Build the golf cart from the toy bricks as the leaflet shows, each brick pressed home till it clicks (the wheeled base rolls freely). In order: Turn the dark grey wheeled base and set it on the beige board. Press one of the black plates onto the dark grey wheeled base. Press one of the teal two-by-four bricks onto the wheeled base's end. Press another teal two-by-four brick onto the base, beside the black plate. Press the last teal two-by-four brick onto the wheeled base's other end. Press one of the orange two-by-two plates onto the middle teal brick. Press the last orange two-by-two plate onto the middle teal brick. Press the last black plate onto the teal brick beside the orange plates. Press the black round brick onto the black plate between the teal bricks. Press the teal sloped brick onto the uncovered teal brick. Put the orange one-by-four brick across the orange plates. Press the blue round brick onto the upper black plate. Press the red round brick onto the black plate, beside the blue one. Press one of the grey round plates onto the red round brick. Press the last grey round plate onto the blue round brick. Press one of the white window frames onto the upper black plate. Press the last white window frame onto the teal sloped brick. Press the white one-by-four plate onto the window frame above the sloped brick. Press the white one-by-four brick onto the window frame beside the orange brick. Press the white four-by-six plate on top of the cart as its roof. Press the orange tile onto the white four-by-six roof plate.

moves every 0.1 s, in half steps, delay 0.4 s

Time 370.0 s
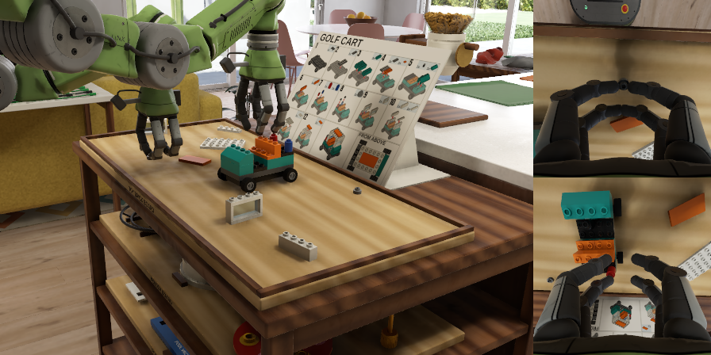C520 R494574529499600499441500581026t519479646i518521646m482521646r482479647e452532469 L443591530500600500446500584010t518514631i518488630m482494629r482505629e372549506

R563506452500408500500e516492488 L554460498e554468515
R560510455501402499500 L586464498500498500500e582464521
R555512461501400499500e514496488 L602470498500496500500e596468520
R551512462500400500500e511502491 L606476497e600472518
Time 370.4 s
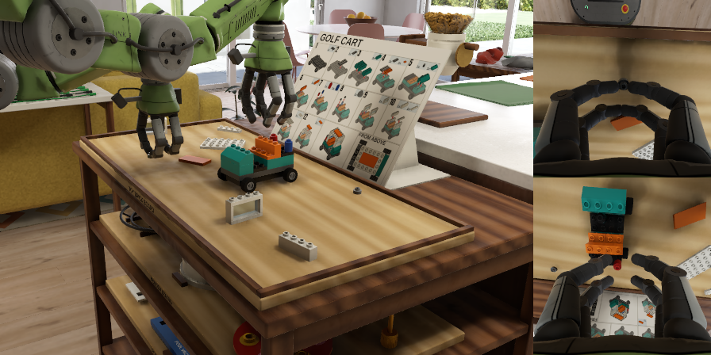C520 R499569526499600499429500570026t519479646i518521646m482521646r482479647e454528468 L444590530500600500446500584010t518514631i518488630m482494629r482505629e373549507

R548510463500400500500 L605478498501496499500
R548508463503400500500 L606474500
R549510461503400500500 L606474500500496497500
R552512458501400499500 L606474497500496497500
